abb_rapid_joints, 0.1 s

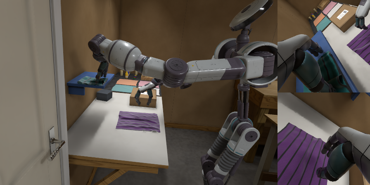R joints 47 37 -50 119 23 -89 56, 624 -99 966, 0 1 -100, 100 0 0, 46, tips 21 25 153, 30 91 154, 6 91 154. L joints 90 17 -52 44 90 -85 -75, 910 96 1189, 20 -2 -98, 6 100 -1, 118, tips 23 9 152, 30 -130 153, 6 -130 155. Torso joints 556. Base. Camera 599 1290 1509, 5 -95 -32, -99 -7 7
T_ROB_R: MoveAbsJ [46.9,36.9,-49.9,118.6,22.9,-88.7,55.9], vmax, fine, tool0;
T_ROB_R: g_MoveTo 45.7;
T_ROB_R: Set_thumb [21.5,25.0,153.0];
T_ROB_R: Set_index [29.6,91.2,154.1];
T_ROB_R: Set_middle [5.6,91.0,154.4];
T_ROB_L: MoveAbsJ [89.6,17.3,-52.0,44.2,90.4,-84.6,-75.3], vmax, fine, tool0;
T_ROB_L: g_MoveTo 118.3;
T_ROB_L: Set_thumb [23.5,8.5,152.0];
T_ROB_L: Set_index [29.7,-130.3,153.3];
T_ROB_L: Set_middle [5.6,-130.0,154.8];
Set_torso [556.0];
Set_base [0.0,0.0,0.0];

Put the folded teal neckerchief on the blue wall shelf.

T_ROB_R: MoveAbsJ [46.9,36.9,-49.9,118.5,22.9,-88.6,55.9], vmax, fine, tool0;
T_ROB_R: g_MoveTo 45.8;
T_ROB_R: Set_thumb [21.4,25.0,152.9];
T_ROB_R: Set_index [29.5,91.2,154.0];
T_ROB_R: Set_middle [5.6,91.2,154.4];
T_ROB_L: MoveAbsJ [90.2,17.3,-51.6,44.5,90.4,-84.9,-74.0], vmax, fine, tool0;
T_ROB_L: g_MoveTo 119.0;
T_ROB_L: Set_thumb [21.9,12.4,152.2];
T_ROB_L: Set_index [29.9,-130.7,153.2];
T_ROB_L: Set_middle [5.7,-129.7,154.7];
Set_base [-0.1,0.1,0.0];
